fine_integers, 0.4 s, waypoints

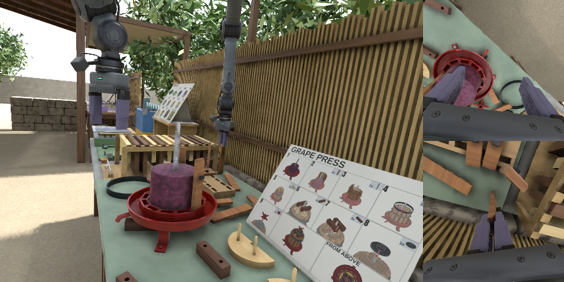R -21 -517 165, -1 -1 -100, 72 -70 0, 11. L 400 40 310, 0 0 -100, 78 -63 0, 94. Base. Camera 228 695 396, -15 -97 -18, -99 14 9
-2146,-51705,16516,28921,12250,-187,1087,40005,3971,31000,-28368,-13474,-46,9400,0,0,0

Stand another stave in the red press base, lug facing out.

-1952,-51081,19755,29115,11814,-189,0,40004,3970,31002,-28369,-13474,-46,9400,2,5,0
